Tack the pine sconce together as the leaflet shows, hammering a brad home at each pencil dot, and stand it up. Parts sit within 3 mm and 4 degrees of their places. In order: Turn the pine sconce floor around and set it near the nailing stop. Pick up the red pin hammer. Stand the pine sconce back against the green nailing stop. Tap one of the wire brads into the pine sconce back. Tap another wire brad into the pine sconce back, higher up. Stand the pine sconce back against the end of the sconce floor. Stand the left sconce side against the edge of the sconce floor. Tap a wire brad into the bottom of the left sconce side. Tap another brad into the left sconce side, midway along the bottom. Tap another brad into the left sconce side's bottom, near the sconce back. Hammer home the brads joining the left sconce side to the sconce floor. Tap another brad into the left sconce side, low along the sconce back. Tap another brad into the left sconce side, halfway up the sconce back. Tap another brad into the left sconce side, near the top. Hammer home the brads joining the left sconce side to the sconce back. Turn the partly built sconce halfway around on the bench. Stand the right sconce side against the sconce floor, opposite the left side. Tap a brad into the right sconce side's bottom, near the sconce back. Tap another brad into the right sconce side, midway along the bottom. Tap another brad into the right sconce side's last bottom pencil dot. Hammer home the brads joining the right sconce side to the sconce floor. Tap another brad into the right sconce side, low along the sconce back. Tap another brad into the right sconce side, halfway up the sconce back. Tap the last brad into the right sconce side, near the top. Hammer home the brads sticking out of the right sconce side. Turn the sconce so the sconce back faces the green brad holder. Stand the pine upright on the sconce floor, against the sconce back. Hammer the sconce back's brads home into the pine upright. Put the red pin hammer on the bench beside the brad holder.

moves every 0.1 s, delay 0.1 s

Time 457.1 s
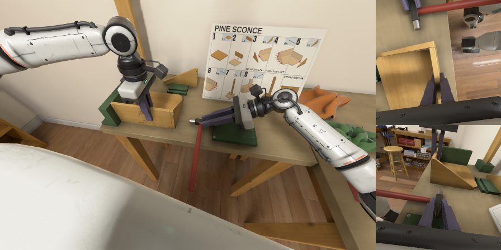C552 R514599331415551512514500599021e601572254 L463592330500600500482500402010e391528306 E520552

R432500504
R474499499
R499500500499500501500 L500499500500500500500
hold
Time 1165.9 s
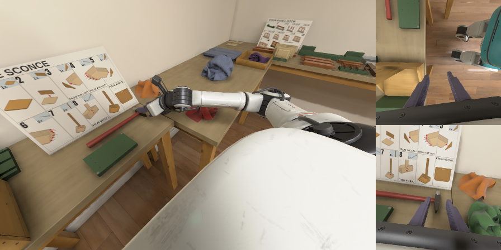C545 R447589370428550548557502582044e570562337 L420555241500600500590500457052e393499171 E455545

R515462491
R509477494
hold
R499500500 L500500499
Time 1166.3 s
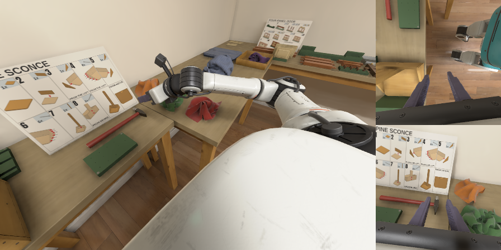C545 R453574366428550548557502582044e575554338 L420556241500600500590500457052e393499172 E455545

R500500500 L500500500
hold
R500500500
L500500499
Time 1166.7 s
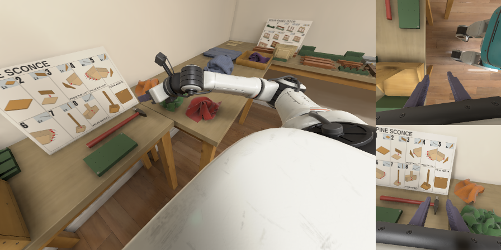C545 R453573366428550548557502582044e575553338 L420556241500600500590500457052e393499172 E455545

R499501500
hold
R500500500
L500500501
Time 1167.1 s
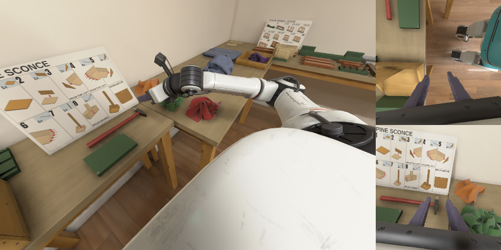C545 R453574366428550548557502582044e575554338 L420556241500600500590500457052e393499171 E455545

hold
L500500500
hold
hold
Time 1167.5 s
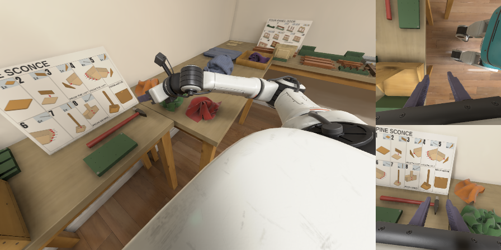C545 R453573366428551548557502582044e575554338 L420556241500600500590500457052e393499172 E455545

hold
hold
hold
hold
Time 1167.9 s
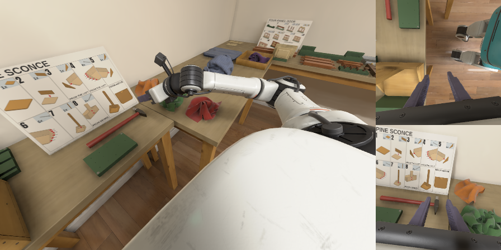C545 R453573366428550548557502582044e575554338 L420556241500600500590500457052e393499171 E455545

done
